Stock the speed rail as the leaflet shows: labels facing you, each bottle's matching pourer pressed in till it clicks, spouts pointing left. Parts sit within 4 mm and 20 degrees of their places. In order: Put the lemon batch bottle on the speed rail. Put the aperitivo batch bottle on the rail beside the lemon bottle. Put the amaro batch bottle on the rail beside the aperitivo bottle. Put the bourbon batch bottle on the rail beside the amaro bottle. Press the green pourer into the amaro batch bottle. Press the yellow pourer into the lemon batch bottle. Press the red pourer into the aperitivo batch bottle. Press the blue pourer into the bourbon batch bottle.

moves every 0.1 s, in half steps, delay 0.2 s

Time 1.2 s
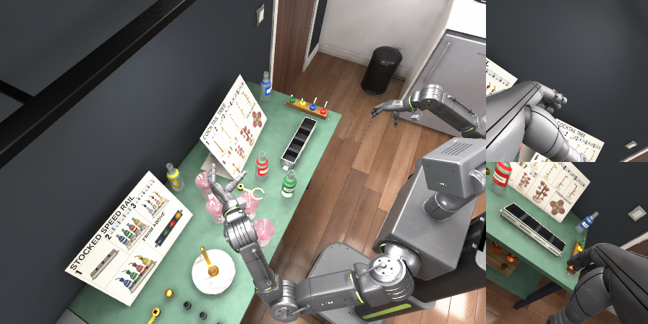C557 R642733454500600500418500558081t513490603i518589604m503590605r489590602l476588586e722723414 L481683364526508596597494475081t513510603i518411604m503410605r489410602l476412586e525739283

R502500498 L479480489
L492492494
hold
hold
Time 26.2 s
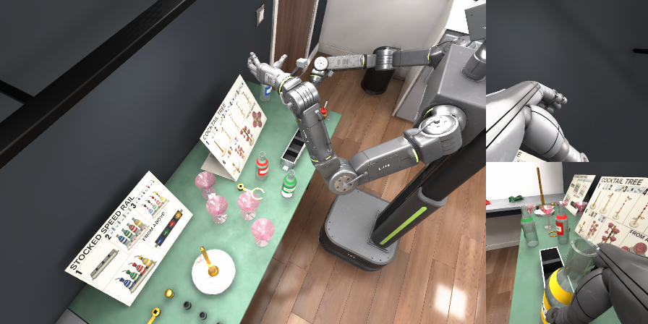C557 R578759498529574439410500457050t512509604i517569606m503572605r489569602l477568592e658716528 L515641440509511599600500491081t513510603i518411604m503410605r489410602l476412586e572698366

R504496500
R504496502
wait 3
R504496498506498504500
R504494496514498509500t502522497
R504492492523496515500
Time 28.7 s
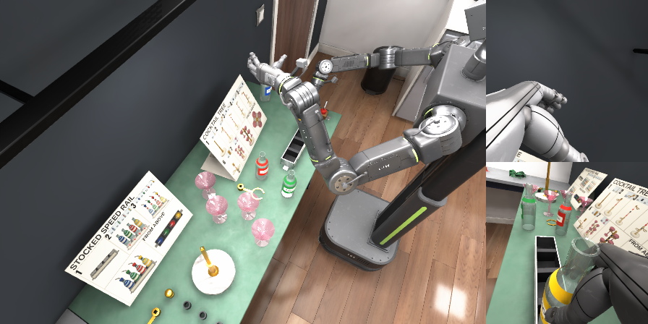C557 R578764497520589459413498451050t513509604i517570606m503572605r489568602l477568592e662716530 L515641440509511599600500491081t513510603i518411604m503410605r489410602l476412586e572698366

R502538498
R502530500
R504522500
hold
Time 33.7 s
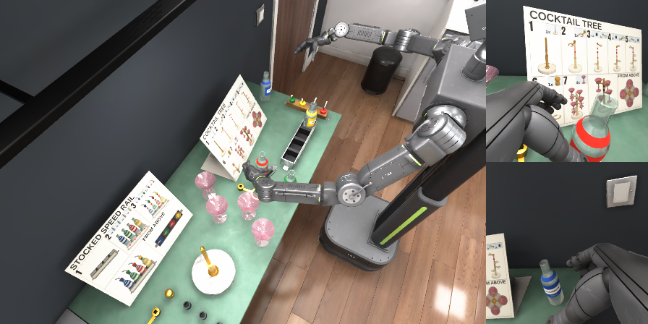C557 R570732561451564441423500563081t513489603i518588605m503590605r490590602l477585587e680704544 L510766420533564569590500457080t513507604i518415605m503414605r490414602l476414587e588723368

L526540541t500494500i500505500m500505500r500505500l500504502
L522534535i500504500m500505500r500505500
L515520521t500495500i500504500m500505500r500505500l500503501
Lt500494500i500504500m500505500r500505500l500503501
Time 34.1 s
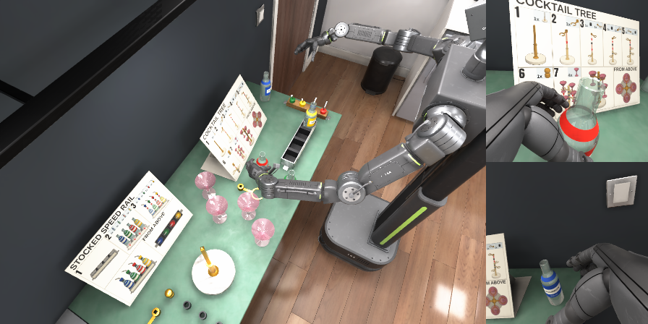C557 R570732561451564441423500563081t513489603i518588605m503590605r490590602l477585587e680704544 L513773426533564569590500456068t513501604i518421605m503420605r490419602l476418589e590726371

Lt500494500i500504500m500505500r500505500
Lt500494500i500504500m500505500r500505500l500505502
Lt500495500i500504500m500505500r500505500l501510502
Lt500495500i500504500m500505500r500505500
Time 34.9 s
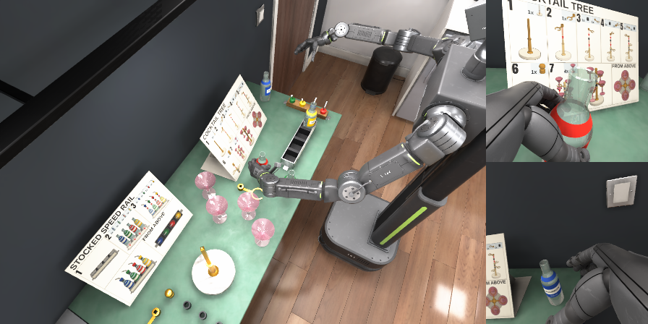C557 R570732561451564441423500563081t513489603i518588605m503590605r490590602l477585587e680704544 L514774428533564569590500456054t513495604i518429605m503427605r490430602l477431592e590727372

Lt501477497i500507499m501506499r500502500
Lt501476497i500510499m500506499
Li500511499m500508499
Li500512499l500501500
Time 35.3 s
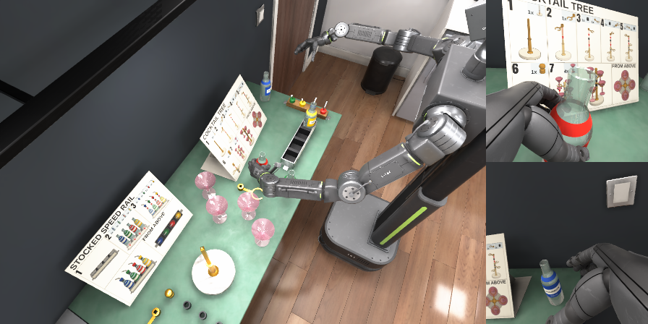C557 R570732561451564441423500563081t513489603i518588605m503590605r490590602l477585587e680704544 L514774428533564569590500456050t513491604i518429605m503427605r489429602l477432592e590727372

L504488502
L506470506
L519450525498498502500
L537432552496496502500
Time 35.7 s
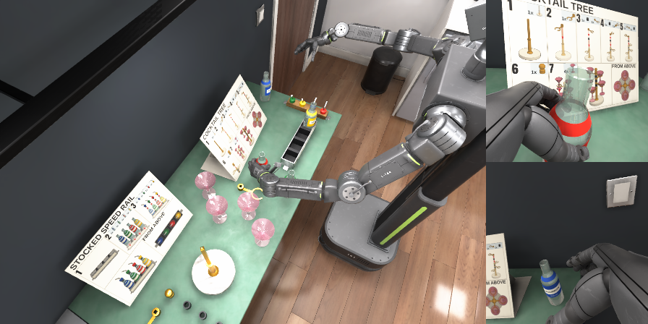C557 R570732561451564441423500563081t513489603i518588605m503590605r490590602l477585587e680704544 L514773428533564569590500456050t513491605i518430605m503428605r489429602l477433592e591727371

L560420581496494502500
L577414602496492502500
L590422611498492502500
L604438614500492502500
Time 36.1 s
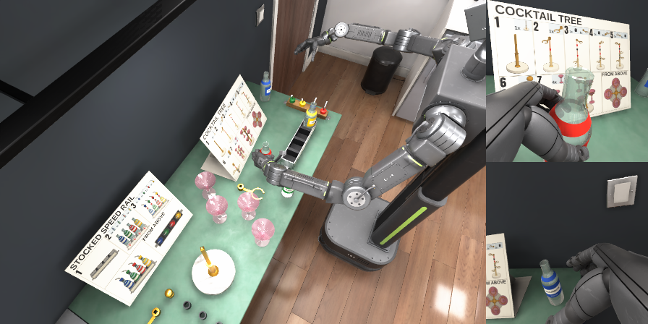C557 R570732561451564441423500563081t513489603i518588605m503590605r490590602l477585587e680704544 L520763437531567568591500459050t513491605i518430605m503428605r489429602l477433592e595729367

L616458612502492500500
L624478609504492498500
L629492607504492498500
L629500605504492500500
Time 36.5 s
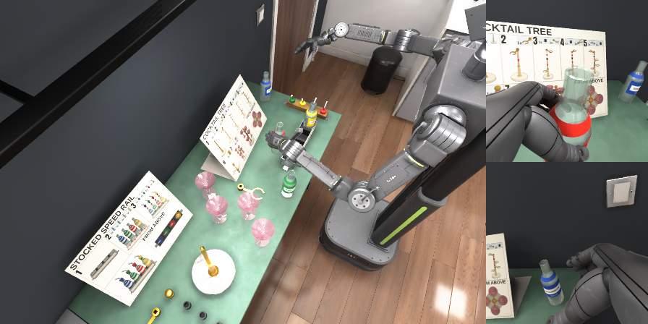C557 R570732561451564441423500563081t513489603i518588605m503590605r490590602l477585587e680704544 L539754457527568568593500464050t513491605i518430605m503428605r489429602l477433592e604736368

L625506601502494500500
L617510596502494500500
L598516579e554522549
L573522558502496500500e534512530
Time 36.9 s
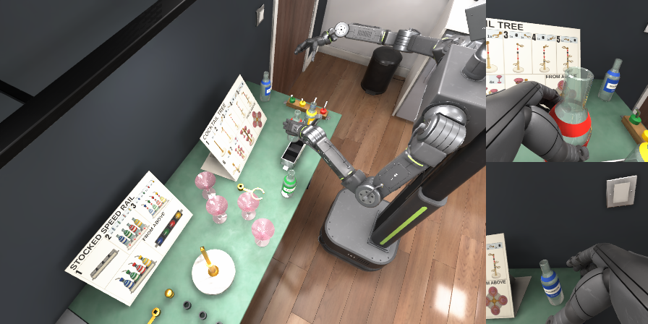C557 R570732561451564441423500563081t513489603i518588605m503590605r490590602l477585587e680704544 L559755474524567570595500467050t513491605i518430605m503428605r489429602l477433592e616743377

L546522534e517506515
Le508504508
hold
hold
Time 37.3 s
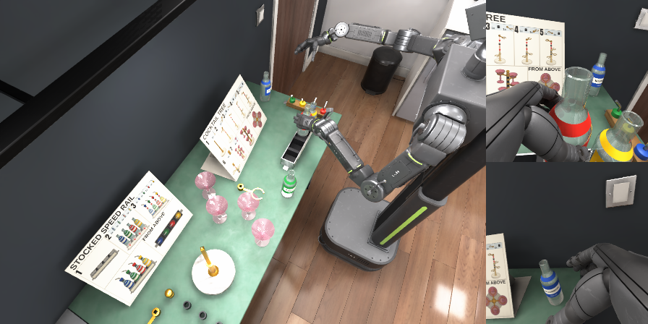C557 R570732561451564441423500563081t513489603i518588605m503590605r490590602l477585587e680704544 L568759482523566571595500469050t513491605i518430605m503428605r489429602l477433592e621745381

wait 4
L500498494
hold
hold
L500498496
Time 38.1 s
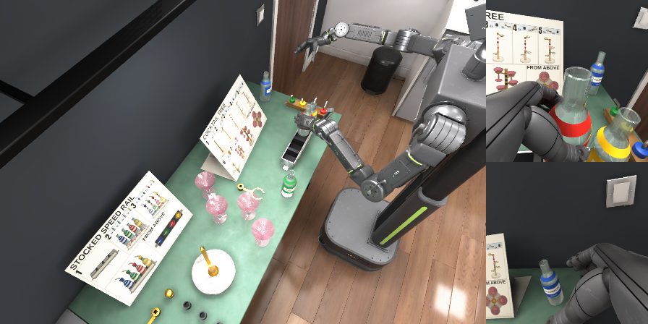C557 R570732561451564441423500563081t513489603i518588605m503590605r490590602l477585587e680704544 L568759482523566571595500469050t513491605i518430605m503428605r489429602l477433592e621745381

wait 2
L500504498500502500500
L502510498500504502500
L502514498i499512499m500508499r501504499
L502518498
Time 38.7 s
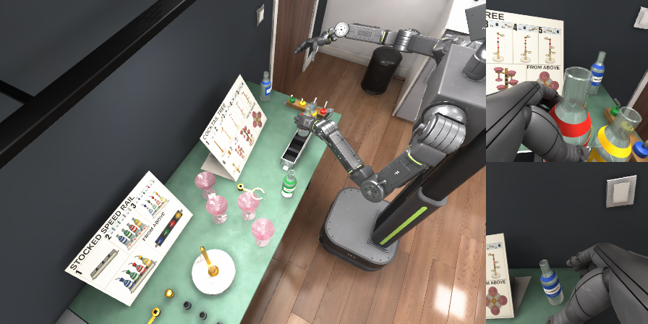C557 R570732561451564441423500563081t513489603i518588605m503590605r490590602l477585587e680704544 L568760482523566571595500468050t513491605i518430605m503428605r489429602l477433592e621745380

L502520498
L502524498
L500532496
L500538496
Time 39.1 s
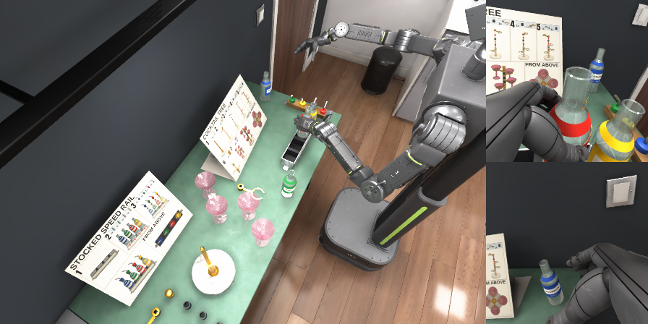C557 R570732561451564441423500563081t513489603i518588605m503590605r490590602l477585587e680704544 L568763482524567571595501467050t513491605i517430605m503428605r490430602l477433592e621745380

L500540496
L500538496
L502532496
L502522496
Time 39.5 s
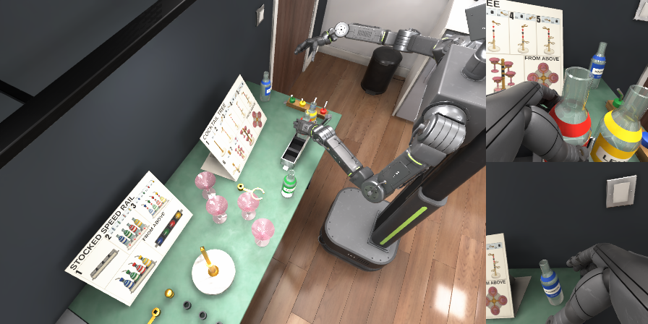C557 R570732561451564441423500563081t513489603i518588605m503590605r490590602l477585587e680704544 L568770482524567571595501467050t513491605i517430605m503428605r490430602l477433592e622745380

L502512498
hold
hold
hold
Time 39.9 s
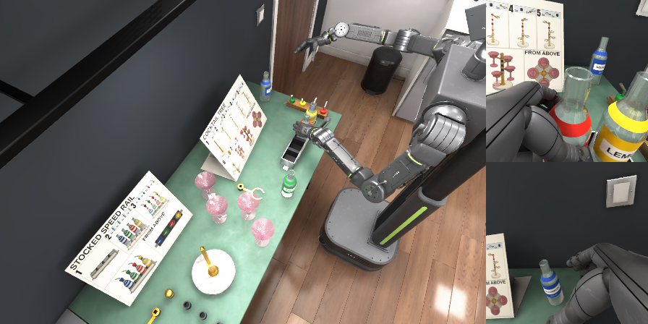C557 R570732561451564441423500563081t513489603i518588605m503590605r490590602l477585587e680704544 L568773482524567571595501467050t513491605i517430605m503428605r490430602l477433592e622745380

Lt500483498i500508499m500506499r501503500
L500498498t500494500i500503500m500502500r500501500
Lt500501500i500499500m500499500r500499500l500499500
Lt500501500i500499500m500498500r500499500l500498500
Lt500501500i500498500m500498500r500498500l500497500
L500496494t500502500i500497500m500497500r500497500
L497486484t500506500i500494500m500495500r500494500l500496500
L492476468t500511500i500490500m500490500r500490500l500490498
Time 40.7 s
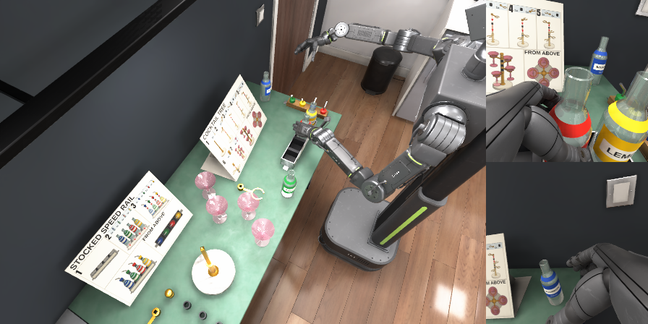C557 R570732561451564441423500563081t513489603i518588605m503590605r490590602l477585587e680704544 L568773482524567571595501467055t513494605i517428605m503426605r490428602l477430592e622745380

L481466437498504500500t500514499i500489500m500486500r500488500l500487496
L471462408496508502500t500511499i500491500r500487500l500487495
L462460382496512502500
L459462366496516502500i500496499l499495497
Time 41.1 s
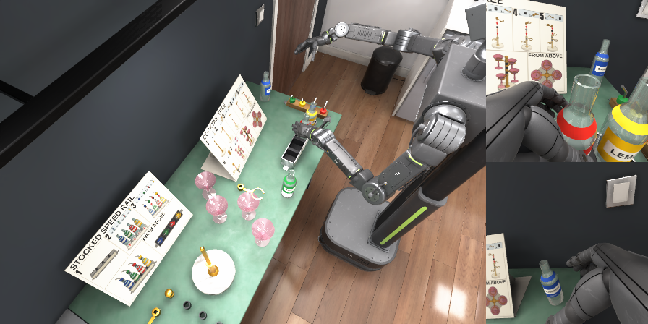C557 R570732561451564441423500563081t513489603i518588605m503590605r490590602l477585587e680704544 L566769476524567570594501467079t513507604i517416605m503414606r490416602l477419589e619743373

L461456358496520502500
L465450356498522500500
L473440358500524498500t499501500
L477434361502526498500
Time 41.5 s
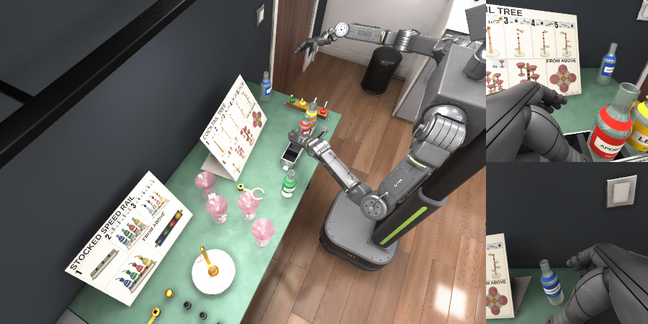C557 R570732561451564441423500563081t513489603i518588605m503590605r490590602l477585587e680704544 L560763455529569566591501459081t513510603i517411604m503410605r490410602l477415587e610733351

L473434360502526498500
L465442360502526496500
L451462361502526496500
L439484365504526498500
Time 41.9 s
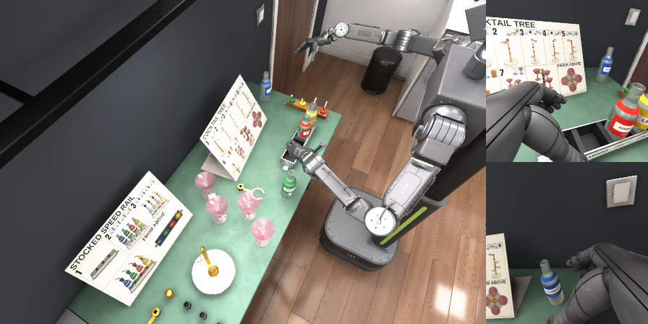C557 R570732561451564441423500563081t513489603i518588605m503590605r490590602l477585587e680704544 L556754433539569561585500447081t513511603i517411604m503410605r490410602l477415587e605715333

L427510370504524498500
L420530378504522500500
L423550394502520500500
L434562412502516500500
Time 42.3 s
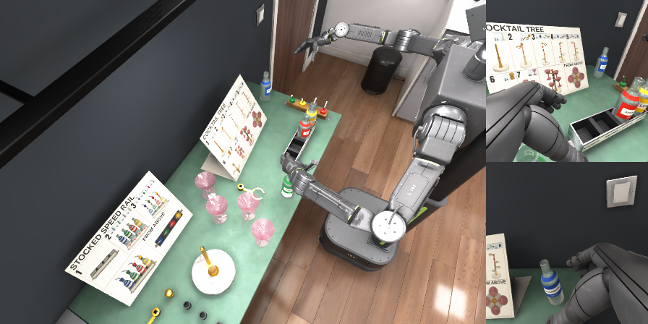C557 R570732561451564441423500563081t513489603i518588605m503590605r490590602l477585587e679704544 L546752411548567556577499436081t513511603i517411604m503410605r490410602l477415587e604712332

L459562444500512500500
L481556471500508500500
L497538490
hold
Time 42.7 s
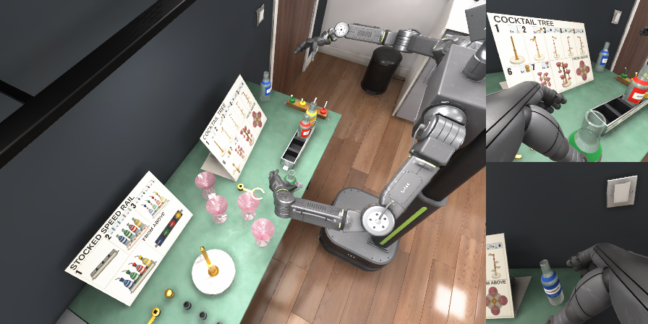C557 R570732561451564441423500563081t513489603i518588605m503590605r490590602l477585587e680704544 L536761398553567553571500429081t512511603i517411604m503410605r490410602l477415587e598716340

hold
L502502500498500500500
L502500500
hold
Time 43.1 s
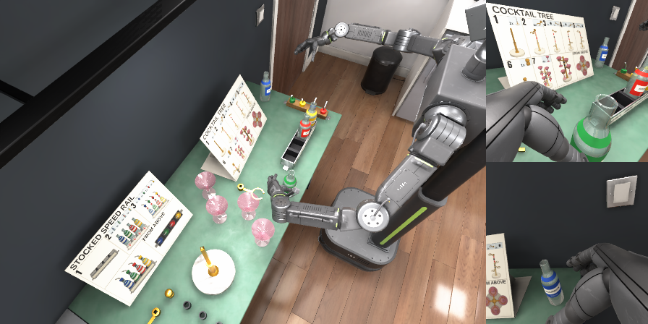C557 R570732561451564441423500563081t513489603i518588605m503590605r490590602l477585587e680704544 L536764397553567552570500428081t512511603i517411604m503410605r490410602l477415587e597717342

L508504504t500493501i500505501m500505500r500505500l500505503
L516514509
L527526519t500494501i500505501r500505500
L536540530i500505500m500505500r500505500l500503501
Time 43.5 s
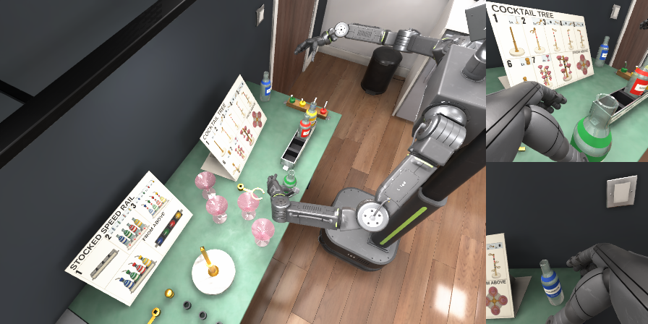C557 R570732561451564441423500563081t513489603i518588605m503590605r490590602l477585587e680704544 L536765397553567552570500428081t512509604i517414605m503412605r490412602l477417589e598718342

L540544534i500505500r500505500l500502501
L536540530t500501500i500504500m500505500r500505500l500503501
L527528521t500504500i500504500m500505500r500505500l500508502
Li500505500m500505500r500505500l500508501
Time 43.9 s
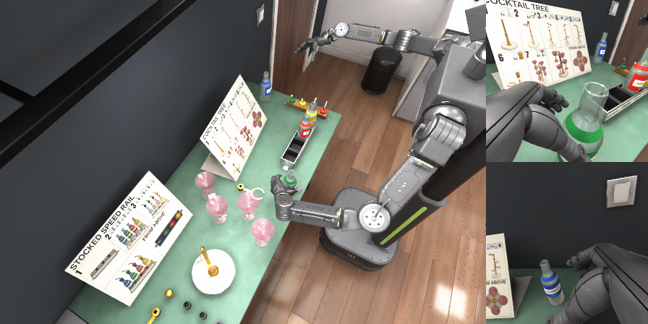C557 R570732561451564441423500563081t513489603i518588605m503590605r490590602l477585587e680704544 L541771402553567552570499428073t513504604i517420605m503418605r490419602l477421590e601721342

L508506504m500505500r500505500l500507501
Li500504500m500505500r500505500l500505500
Li500505500m500505500r500505500l500505500
Lm500505500r500505500
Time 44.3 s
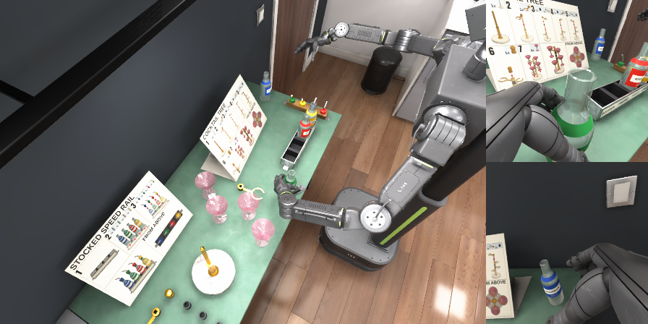C557 R570732561451564441423500563081t513489603i518588605m503590605r490590602l477585587e680704544 L543774404553567552570500428071t512508604i517425605m503423605r490424602l477430592e602722343

Li501500500m500505500r500505500l500504500
Lm500505500r500505500l500505500
Lt500497501i500501500m500501500r500504500l500497500
Lt500491502i500504500m500501500l500496500
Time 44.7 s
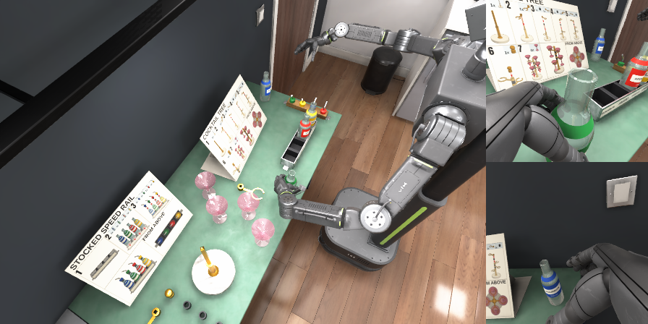C557 R570732561451564441423500563081t513489603i518588605m503590605r490590602l477585587e680704544 L543774404553567552570500428067t512508604i518428605m503429605r490431602l477436592e602722343

Lt500484503i499508500m500502499
Lt501477502i500512499m500505499r500502500
Lt501480501m500506499r500503500
Lt501484500i500511499m500507499r500504500l500501500
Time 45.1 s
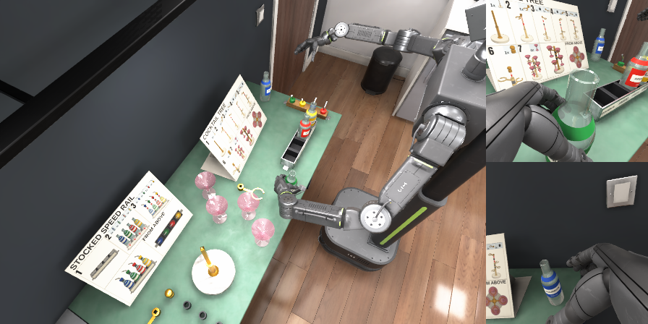C557 R570732561451564441423500563081t513489603i518588605m503590605r490590602l477585587e680704544 L543774404553567552570500428056t512499606i518431605m503430605r490433602l477433592e602722343

L502498500t500486500i499512499m501508499r500505499
L504498502
Lm501506499l500501500
Lt499484500i500510498m500505499
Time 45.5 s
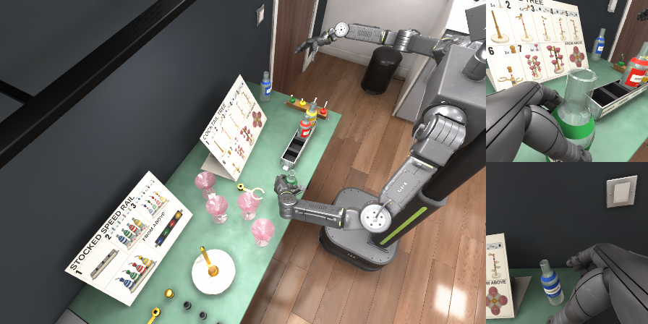C557 R570732561451564441423500563081t513489603i518588605m503590605r490590602l477585587e680704544 L543774404553567552570500428052t513497606i518433606m503432605r489434602l477433592e602722343

hold
hold
L502478504500500502500
L505458512498496502500
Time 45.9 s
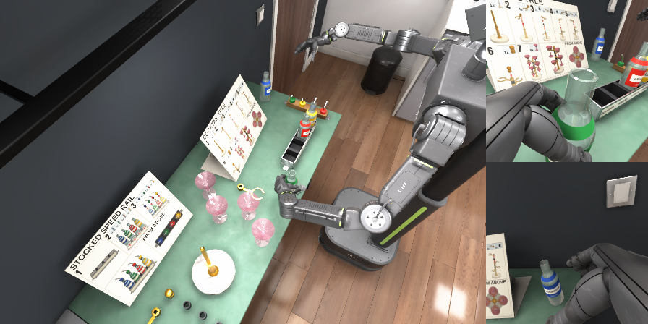C557 R570732561451564441423500563081t513489603i518588605m503590605r490590602l477585587e680704544 L544774404553567552570500428052t513497606i518434605m503432605r489435602l477434592e602722343

L512432539492484506500
L520414569487472509500e513456445
L531410604489464509500e504454454
L537418628496462506500
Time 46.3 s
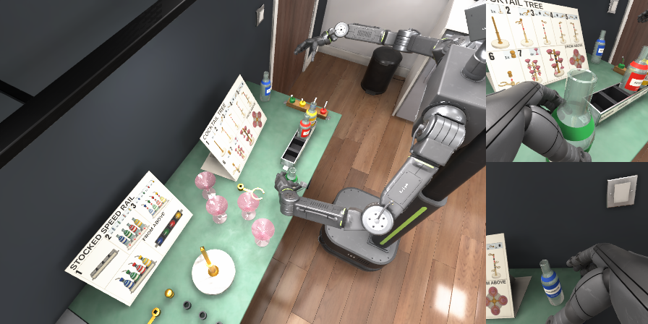C557 R570732561451564441423500563081t513489603i518588605m503590605r490590602l477585587e680704544 L544769406551569552572499430052t512497606i518434605m503432605r489435602l477434592e603720340

L540438644504458502500
L544456655510454499500e500546546
L548476659512448499500e530600586
L550488659510444499500e563638629
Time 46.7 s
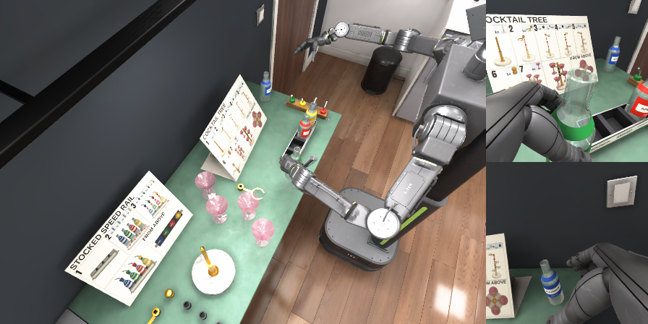C557 R570732561451564441423500563081t513489603i518588605m503590605r490590602l477585587e679704544 L549757427536573558586498449052t512497606i518434605m503432605r489435602l477434592e603716336

L546500651508438500500e590644661
L541508636506438500500
L533516606504448500500
L524522573502464500500
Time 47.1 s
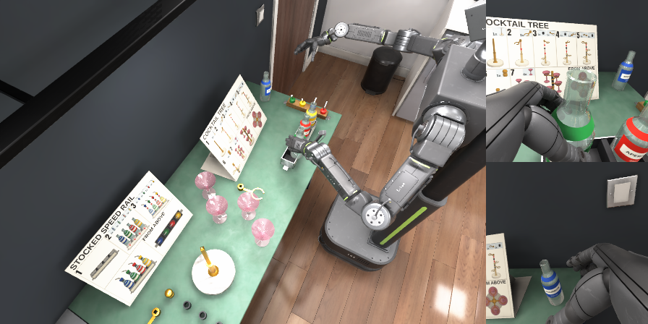C557 R570732561451564441423500563081t513489603i518588605m503590605r490590602l477585587e680704544 L556756453518570569597499476052t512497606i518434605m503432605r489435602l477434592e615738357

L514520539500480500500
hold
hold
hold
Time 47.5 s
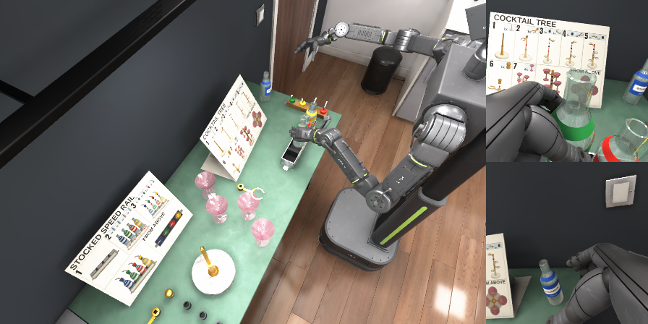C557 R570732561451564441423500563081t513489603i518588605m503590605r490590602l477585587e680704544 L559759465504569572600500495052t512497606i518434605m503432605r489435602l477434592e624744371

hold
hold
hold
hold
hold
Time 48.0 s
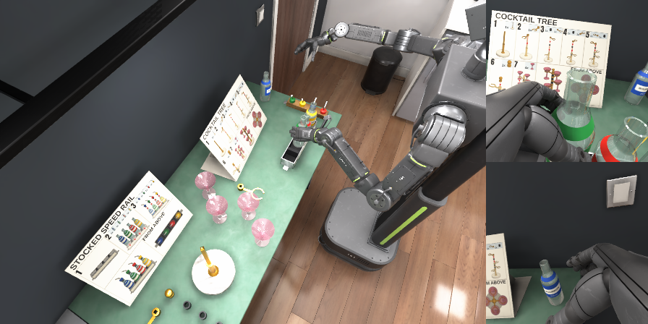C557 R570732561451564441423500563081t513489603i518588605m503590605r490590602l477585587e680704544 L559759465503569572600499496052t512497606i518434605m503432605r489435602l477434592e624744371

L500498496
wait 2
L496502496502500502500
L492504496504502502500
L492506496
L496508496
L498510496
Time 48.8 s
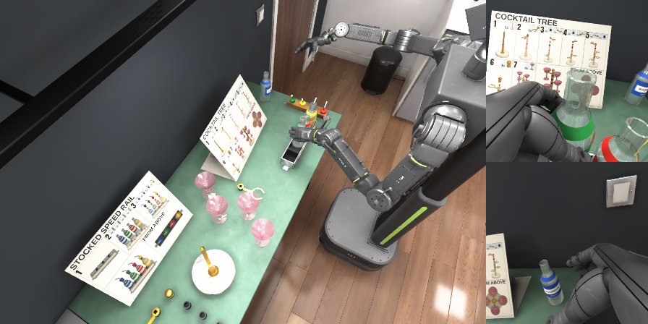C557 R570732561451564441423500563081t513489603i518588605m503590605r490590602l477585587e680704544 L558760465503568573600500495052t512497606i518434605m503432605r489435602l477434592e624744371

L502514498
L502518498t501484500i499509499r501503500
L502524498
L500532496
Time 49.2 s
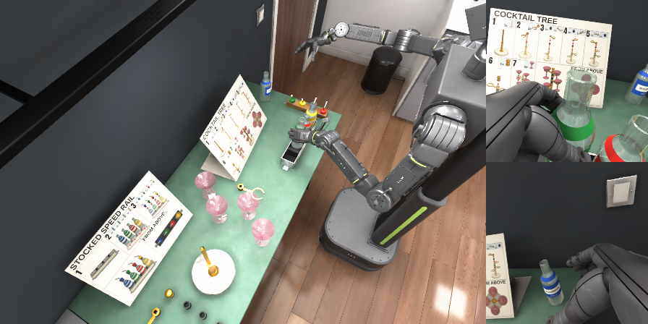C557 R570732561451564441423500563081t513489603i518588605m503590605r490590602l477585587e680704544 L558762465503568573600501495052t512497606i518434605m503432605r489435602l477434592e624744371

L500538496
L502542496
L502540498
L502532498
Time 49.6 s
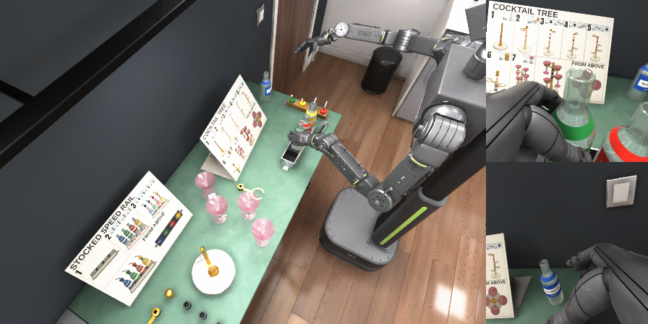C557 R570732561451564441423500563081t513489603i518588605m503590605r490590602l477585587e680704544 L558767465503568573600501495052t513497606i517433605m503432605r490435602l477434592e625744371

L502522498
L502512498
hold
hold
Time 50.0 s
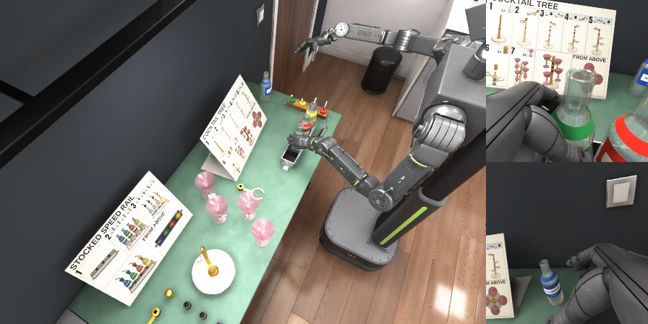C557 R570732561451564441423500563081t513489603i518588605m503590605r490590602l477585587e680704544 L558773465503568573600500495052t513497606i517433605m503432605r490435602l477434592e626745372

hold
L500498498t500492501i500505500m500502500r500502500
Lt499500500i499500500m500501500r499500500
Lt500501500i500499500m500499500r500499500l500499500
Lt500501500i500498500m500498500r500498500l500498500
Lt500501501i500498500m500497500r501497500l500497500
L500496496t500502500i500497500m500497500r500497500l500496500
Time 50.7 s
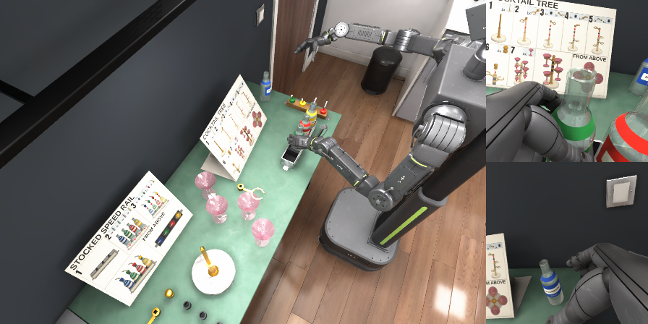C557 R570732561451564441423500563081t513489603i518588605m503590605r490590602l477585587e679704544 L558773465503568573600501495055t513499605i517432605m503431605r489434602l477434592e626745372

L501486484t500507499i500488500m500488500r500487500l500490499
L499472472t500509498i500479498m500482500r500481500l500483495
L502442464i500483499m500484500
L502412468l500491496e480488465
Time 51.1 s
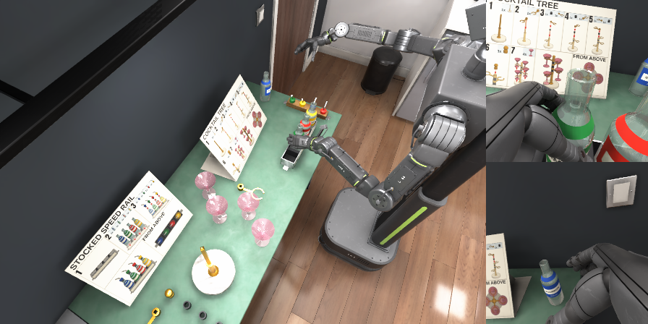C557 R570732561451564441423500563081t513489603i518588605m503590605r490590602l477585587e679704544 L558772464503568573600501495068t513504605i517424606m503423606r490426603l476425592e626745370

L498388496i500499500r500494500l500495497e468490494
L492380530502500500500e452494532
L466398566506500500500
L441428587510500501500
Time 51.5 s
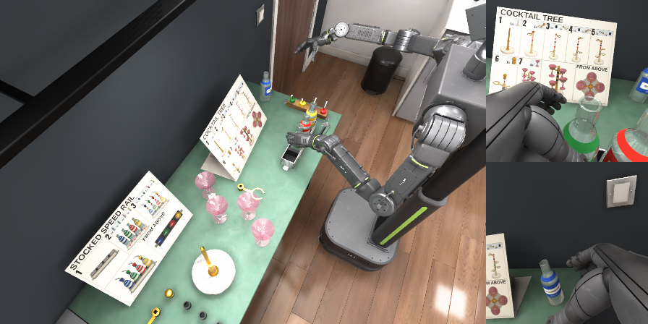C557 R570732561451564441423500563081t513489603i518588605m503590605r490590602l477585587e679704544 L557759461503568573600501495081t513510603i517410604m503411606r490411602l477414587e622743368

L421466588512502499500
L414496578510504499500
L425512556508506498500
L442516539
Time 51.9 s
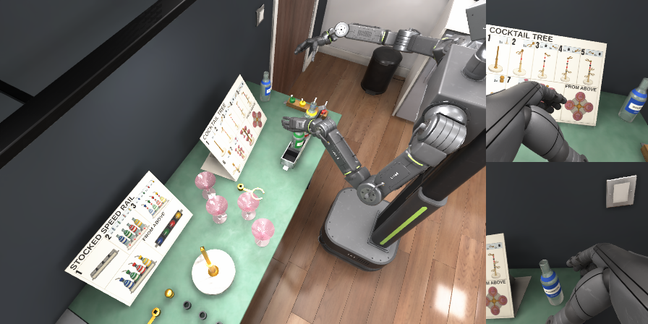C557 R570733561451564441423500563081t513489603i518588605m503590605r490590602l477585587e679704544 L548748474504565576600500495081t513510603i517411604m503411606r490409602l477414587e612741382

L465510520
L484506507502502502500
L494502500
hold
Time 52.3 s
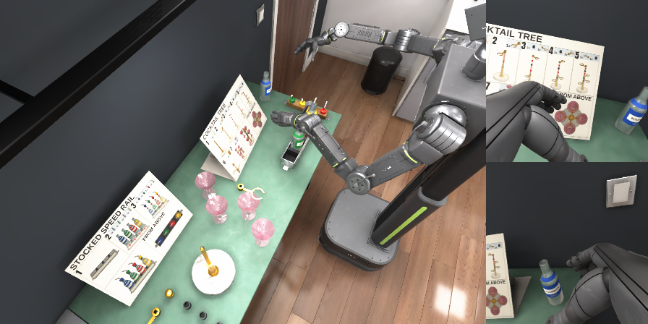C557 R570732561451564441423500563081t513489603i518588605m503590605r490590602l477585587e680704544 L539750481506563578600500492081t513510603i517411604m503411606r490409602l477414587e606739387

hold
hold
B502497500
B509489500
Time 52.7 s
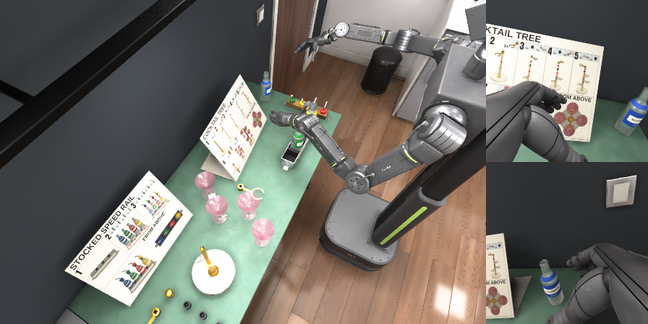C557 R570732561451564441423500563081t513489603i518588605m503590605r490590602l477585587e680704544 L539750481506563578600501492081t513510603i517411604m503411606r490409602l477413586e606739386

B519478500
B529468501
B535460501
B539455500
